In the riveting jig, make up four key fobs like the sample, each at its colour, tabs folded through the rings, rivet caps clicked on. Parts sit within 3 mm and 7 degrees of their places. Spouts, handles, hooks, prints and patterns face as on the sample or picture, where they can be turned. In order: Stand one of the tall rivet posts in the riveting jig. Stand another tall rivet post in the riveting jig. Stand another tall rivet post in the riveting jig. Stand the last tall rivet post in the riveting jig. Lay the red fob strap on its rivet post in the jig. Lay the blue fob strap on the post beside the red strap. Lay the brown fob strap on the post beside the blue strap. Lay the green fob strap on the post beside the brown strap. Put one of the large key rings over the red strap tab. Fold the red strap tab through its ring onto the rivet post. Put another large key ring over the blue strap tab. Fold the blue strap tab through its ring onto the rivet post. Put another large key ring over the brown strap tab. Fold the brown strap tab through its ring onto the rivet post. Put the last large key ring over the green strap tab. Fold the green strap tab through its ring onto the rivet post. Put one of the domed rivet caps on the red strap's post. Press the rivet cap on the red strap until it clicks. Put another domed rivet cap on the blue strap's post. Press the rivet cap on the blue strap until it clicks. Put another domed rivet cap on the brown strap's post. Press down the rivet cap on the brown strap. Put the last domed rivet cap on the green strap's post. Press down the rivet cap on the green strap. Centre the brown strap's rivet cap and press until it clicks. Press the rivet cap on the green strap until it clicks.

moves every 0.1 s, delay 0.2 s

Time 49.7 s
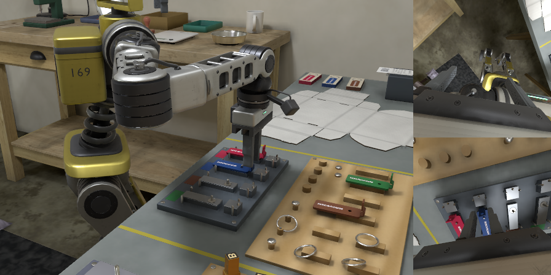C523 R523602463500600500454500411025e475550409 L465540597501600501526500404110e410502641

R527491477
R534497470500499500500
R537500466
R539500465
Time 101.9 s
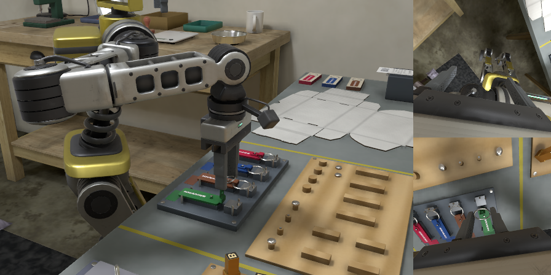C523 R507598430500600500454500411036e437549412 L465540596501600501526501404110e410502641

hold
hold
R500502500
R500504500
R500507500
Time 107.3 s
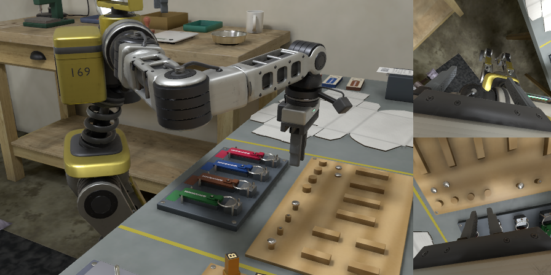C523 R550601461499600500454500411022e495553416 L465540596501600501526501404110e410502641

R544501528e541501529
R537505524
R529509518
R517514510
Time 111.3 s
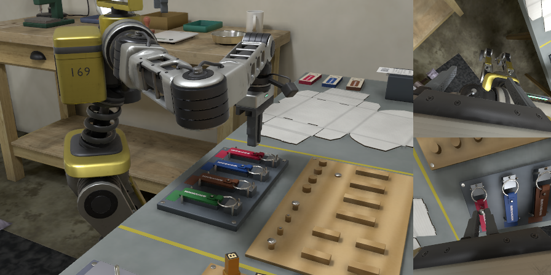C523 R525601482500600500454500411014e496553417 L465540597500600501526501404110e410502641

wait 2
R501502500
R501505500
R500508500
R500509500
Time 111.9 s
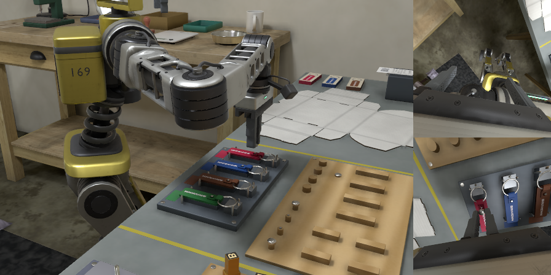C523 R525602482500600500454500411014e496553417 L465540597501600501526500404110e410502641

R500508500
R500506500
R500504500
R500502500500500500510
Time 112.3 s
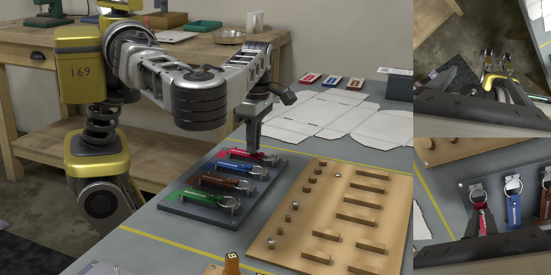C523 R525606482500600500454500411014e496554417 L465540597501600501526500404110e410502641

R500501500500500500506
hold
hold
hold
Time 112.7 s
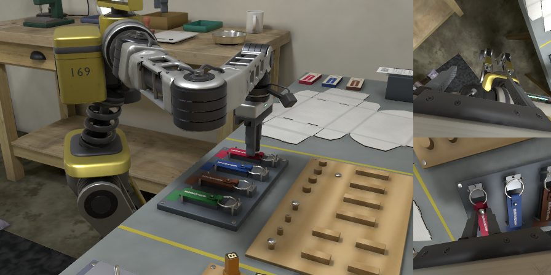C523 R525606482500600500454500411020e496554417 L465540597501600501526500404110e410502641

hold
R500497500
R500494500
hold
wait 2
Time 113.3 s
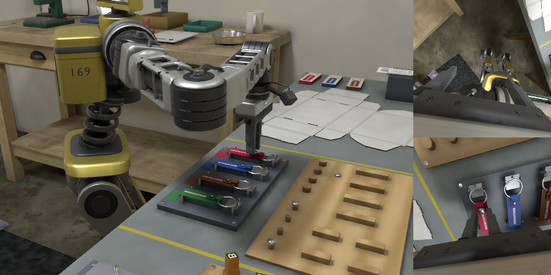C523 R525605482500600500454500411020e496554417 L465540597501600501526500404110e410502641

R500500500500500500480
hold
hold
hold
R500501500
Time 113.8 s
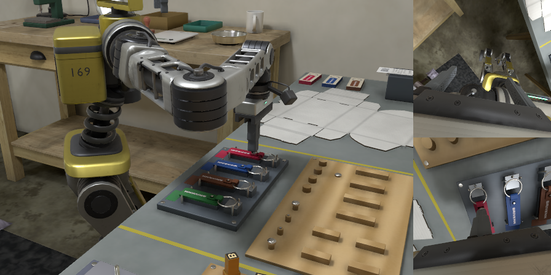C523 R525605482500600500454500411000e496554417 L465540597501600501526500404110e410502641

R500503500
R500505500
R500506500
R500508500
R499511500
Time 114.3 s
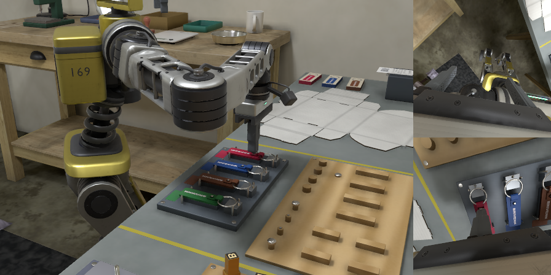C523 R525605482500600500454500411000e496554417 L465540597501600501526500404110e410502641

R499512500
R499513499
hold
hold
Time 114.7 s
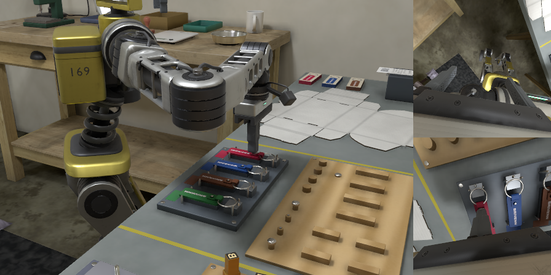C523 R525606482501600500454500411000e496554416 L464540597501600501526500404110e410502641

R499516499
R499517499
R499518499
hold
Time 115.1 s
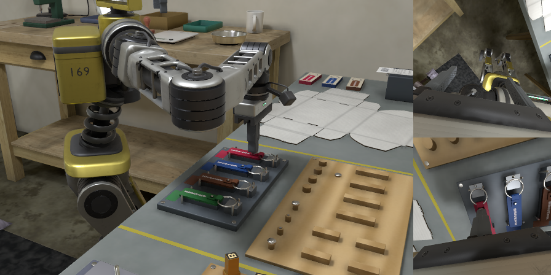C523 R525606482502600500454501411000e495554416 L464540597501600501526500404110e410502641

hold
R499511499
R499504499
R501494499
R505486498
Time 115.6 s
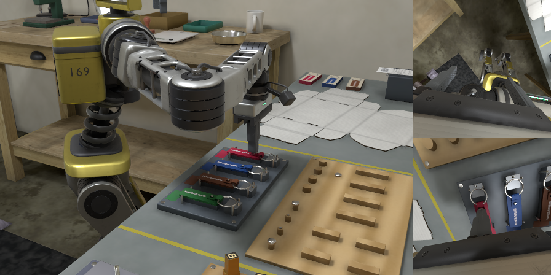C523 R525606482501600500454500411000e496554417 L465540597501600501526500404110e410502641

R515486494
R526492491500500500523e505496502
R538498487e509497504
R545500484e511499506
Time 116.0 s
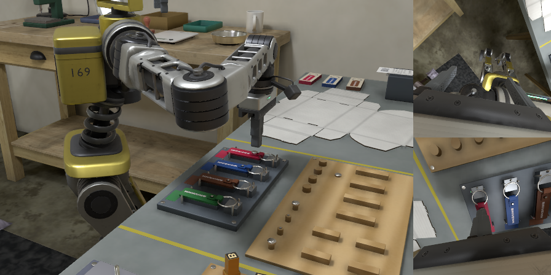C523 R530601481500600500454500411000e497553417 L465540597501600501526500404110e410502641

R548500483e514501508
R549500483e516501510
R549500483
R547501484
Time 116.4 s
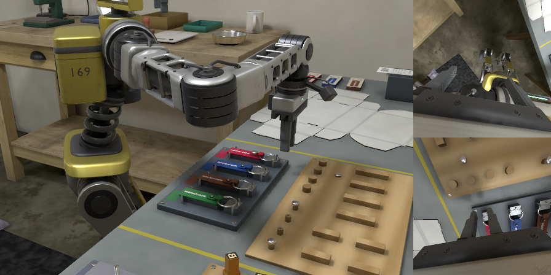C523 R549601474500600500454500411023e503553421 L465540597501600501526500404110e410502641

R539506487
R529512490
R517515494
R507514497
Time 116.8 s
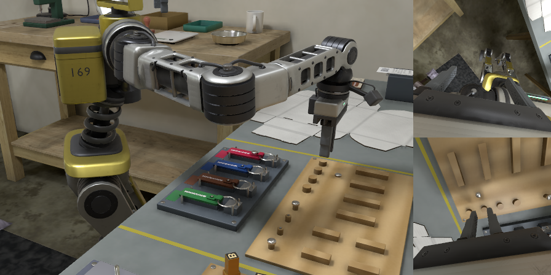C523 R565601468500600500454500411023e508554425 L465540597501600501526500404110e410502641

R502509499
hold
hold
hold
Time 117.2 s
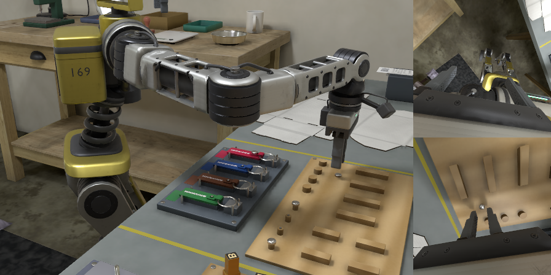C523 R570607467500600500454500411023e510555426 L465540597501600501526500404110e410502641

hold
R500505500
R500510500
R500514500
R500514500
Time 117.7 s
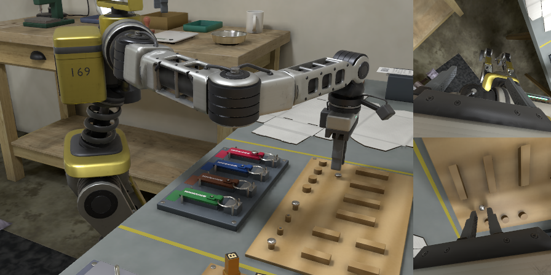C523 R570609466500600500454500411023e510556426 L465540597501600501526500404110e410502641

R500510500
R500505500
R500503500
hold
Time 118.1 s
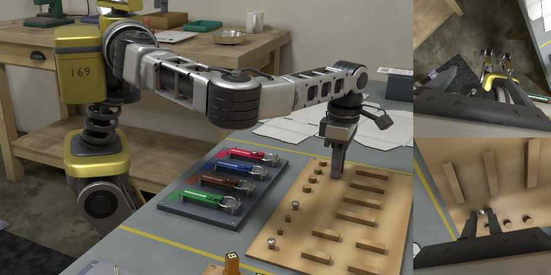C523 R570613466500600500454500411023e510557426 L465540597501600501526500404110e410502641

R500501500500500500486
hold
hold
hold
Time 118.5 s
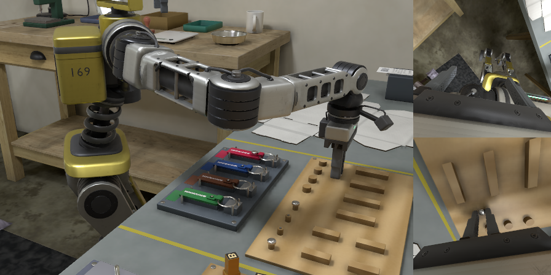C523 R570613467500600500454500411013e510557426 L465540597501600501526500404110e410502641

hold
R500501500500500500495
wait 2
R500495500
R499487500
R497475500
R492468500
R480474500
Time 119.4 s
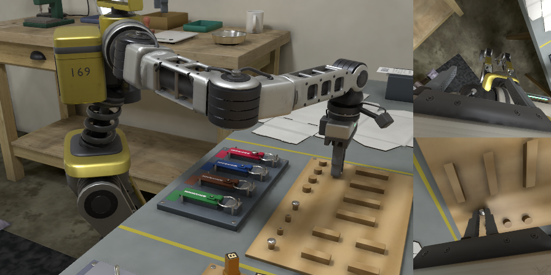C523 R570610466500600500454500411013e510556426 L465540597501600501526500404110e410502641

R468484500
R457493500
R451498499
R448500499
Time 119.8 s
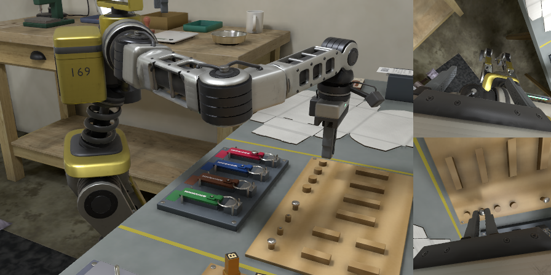C523 R560600467501600500454500411013e502553420 L465540597501600501526500404110e410502641

R447501500
R447501500
R448500500
R453500500
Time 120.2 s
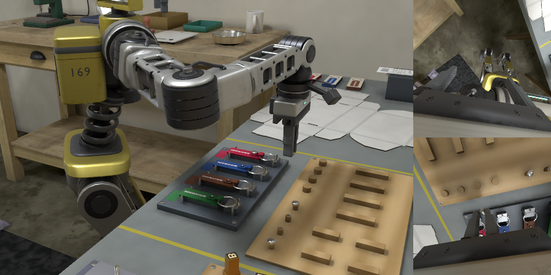C523 R537600466501600500454500411013e487551413 L465540597500600501526500404110e410502641

R460501501e471498492
R474504500e480501496
R487505500
R495504500
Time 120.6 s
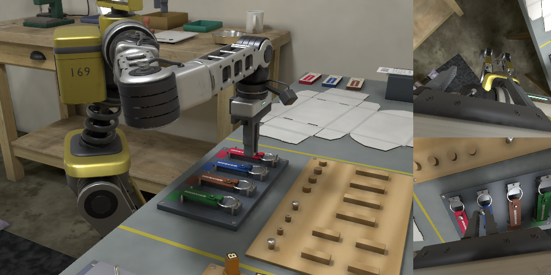C523 R519600466501600500454500411013e474550409 L465540597500600501526500404110e410502641

hold
hold
hold
hold
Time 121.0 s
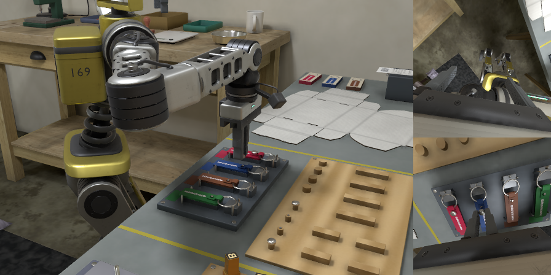C523 R517601466500600500454500411013e473550409 L465540597501600501526500404110e410502641

R501503500
R501506500
R501508499
R501509499
R500508500
R500506500
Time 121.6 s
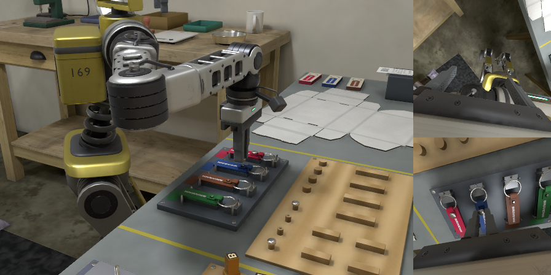C523 R517604466500600500454500411013e473550409 L465540597501600501526500404110e410502641

R500504500
R500502500500500500510
R500501500500500500506
hold
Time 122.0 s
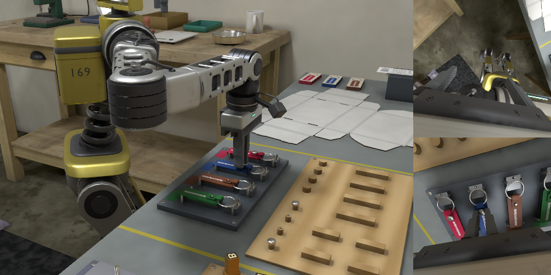C523 R517606466500600500454500411015e473550409 L465540597501600501526500404110e410502641

hold
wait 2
R500497501
R500494501
hold
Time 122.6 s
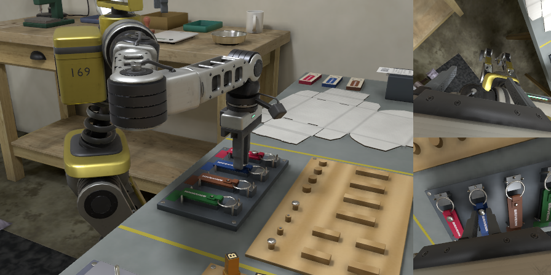C523 R517606466500600500454500411019e473550409 L465540597501600501526500404110e410502641

hold
hold
R499500500500500501480
hold
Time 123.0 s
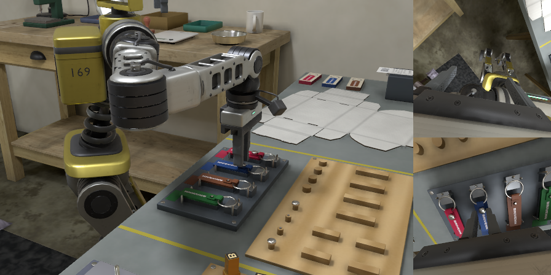C523 R517605466500600500454500411019e473550409 L465540597501600501526500404110e410502641

hold
hold
R500501500
R500503500
R500505500
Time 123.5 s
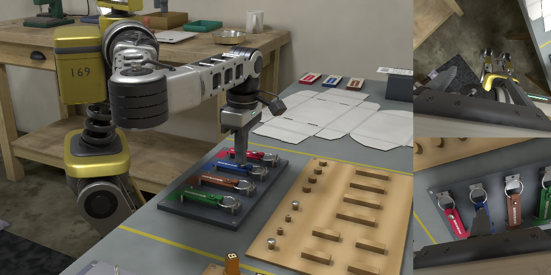C523 R517605466499600500454500411000e473550409 L465540597501600501526500404110e410502641

R500507500
R500510500
R500514499
R500516499
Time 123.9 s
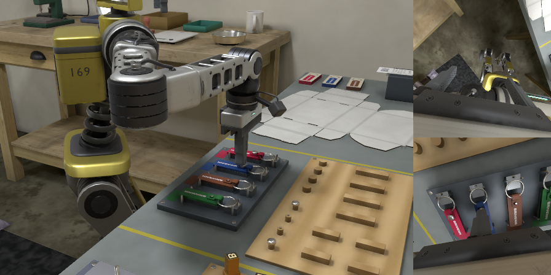C523 R517606466500600500454500411000e473550409 L465540597501600501526500404110e410502641

R500517499
R500518499
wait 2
R500511499
R500504499
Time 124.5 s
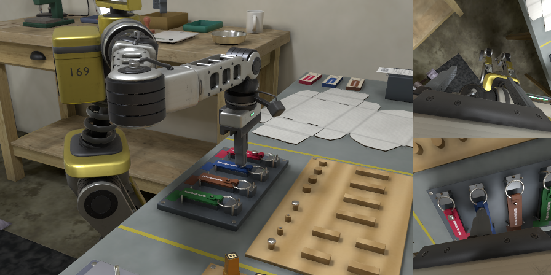C523 R517606466501600499454500411000e473550409 L464541597501600500526500404110e410502641

R501494498
R504485494
R510485485
R517492474500500500523
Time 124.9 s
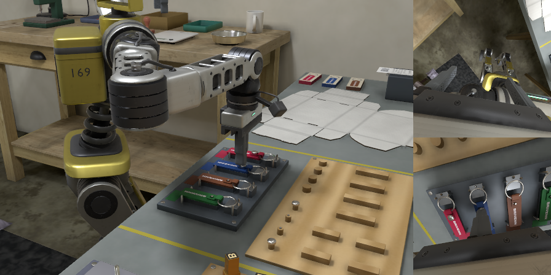C523 R517604466499600500454500411000e473550409 L465540596501600501526501404110e410502641

R524498464
R528500459e494502498
R530500457
R530500457
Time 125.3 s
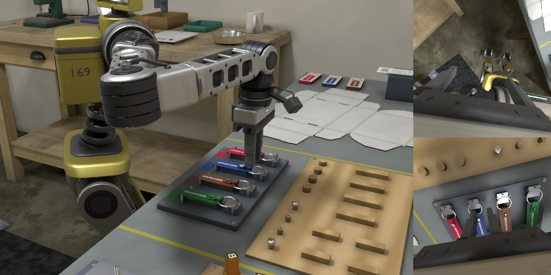C523 R526601453499600500454500411023e469550409 L465540596501600501526500404110e410502641

R526502461
R521504469
R513507481
R506510491
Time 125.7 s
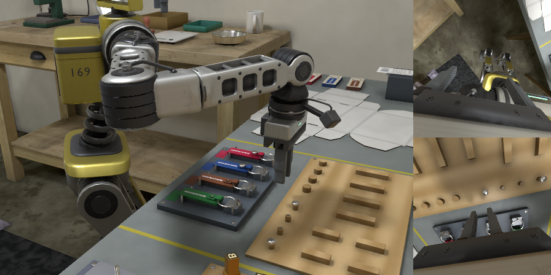C523 R537601436499600500454500411023e471550409 L465540596501600501526500404110e410502641

R502507497
hold
hold
hold
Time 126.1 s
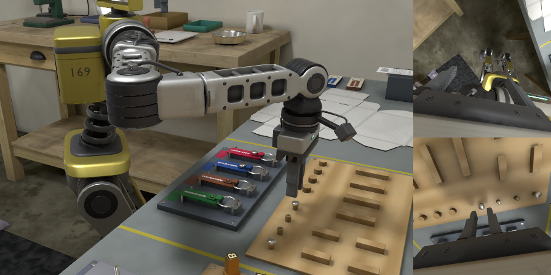C523 R540604433499600500454500411023e472550409 L465540597501600501526500404110e410502641

R500501500
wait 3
R500505500
R500510500
R501513500
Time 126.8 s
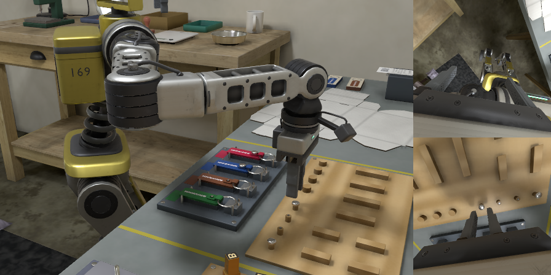C523 R540604433500600500454500411023e472550409 L465540597501600501526500404110e410502641

R501513500500500499500
R500510500
R500506500
hold
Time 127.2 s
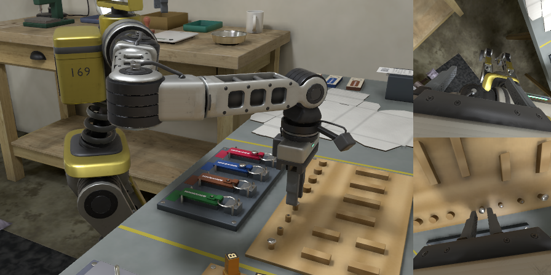C523 R540610433500600500454500411023e472550409 L465540597501600501526500404110e410502641

R500501500
R500500500500500500486
hold
hold
